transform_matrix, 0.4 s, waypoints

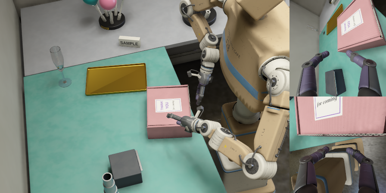R 189 -159 83, 34 35 -87, -18 -89 -43, 46, tips 0 -31 146, 0 31 147. L 351 25 196, 46 -74 -50, -65 11 -75, 45, tips 0 31 146, 0 -31 146. Base. Camera 598 1168 1628, -8 -67 -73, -98 19 -7
right matrix: 0.922 -0.179 0.343 0.189 -0.302 -0.887 0.350 -0.159 0.242 -0.426 -0.872 0.083; gripper: 0.046; thumb: 0.000 -0.031 0.146; index: 0.000 0.031 0.147
left matrix: -0.611 -0.648 0.455 0.351 -0.665 0.107 -0.739 0.025 0.430 -0.754 -0.496 0.196; gripper: 0.045; thumb: 0.000 0.031 0.146; index: 0.000 -0.031 0.146
base: 0.000 0.000 0.000

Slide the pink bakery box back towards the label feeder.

right matrix: 0.914 -0.167 0.369 0.216 -0.302 -0.888 0.346 -0.160 0.270 -0.428 -0.863 0.058; index: 0.000 0.032 0.147
left matrix: -0.610 -0.648 0.455 0.352 -0.665 0.107 -0.739 0.025 0.431 -0.754 -0.496 0.196
